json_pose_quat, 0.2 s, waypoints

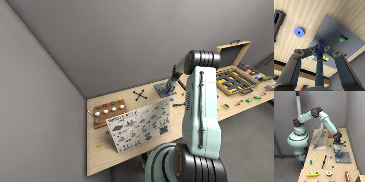R 509 -280 67, 0 0 -100, 100 6 0, 2, tips 0 -12 146, 6 5 146, -6 5 145. Base. Camera 43 189 771, 60 -17 -78, -27 -96 0
{"arm": {"position": [0.509, -0.280, 0.067], "rotation": [0.002, 0.687, 0.727, -0.001], "gripper": 0.002, "thumb": [0.000, -0.012, 0.146], "index": [0.006, 0.005, 0.146], "middle": [-0.006, 0.005, 0.145]}, "base": [0.000, 0.000, 0.000]}

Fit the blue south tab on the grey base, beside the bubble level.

{"arm": {"position": [0.510, -0.281, 0.066], "rotation": [-0.004, 0.687, 0.727, -0.009], "gripper": 0.000, "thumb": [0.000, 0.002, 0.139], "index": [-0.008, -0.005, 0.135], "middle": [0.007, -0.004, 0.136]}}
